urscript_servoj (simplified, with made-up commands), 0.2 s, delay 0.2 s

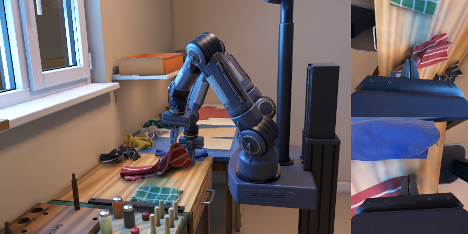R joints -25 42 -20 123 -18 22 -64, 369 -148 773, 0 0 -100, -100 0 0, 3. L joints -24 34 16 105 -39 54 -23, 414 0 921, 16 0 -99, 98 7 16, 3. Torso joints 466. Base. Camera 41 1355 1353, 25 -94 -23, -97 -25 -4
right: servoj([-0.4322, 0.7251, -0.3475, 2.1383, -0.3189, 0.3837, -1.1097])
right: rq_move(249)
left: servoj([-0.4226, 0.6011, 0.2748, 1.8327, -0.6766, 0.9399, -0.4001])
left: rq_move(249)
set_torso([0.466])
set_base([0.000, 0.000, 0.0000])

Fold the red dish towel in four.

right: servoj([-0.4334, 0.7181, -0.3478, 2.1422, -0.3204, 0.3841, -1.1092])
right: rq_move(243)
left: rq_move(243)
set_base([0.000, 0.000, -0.0002])
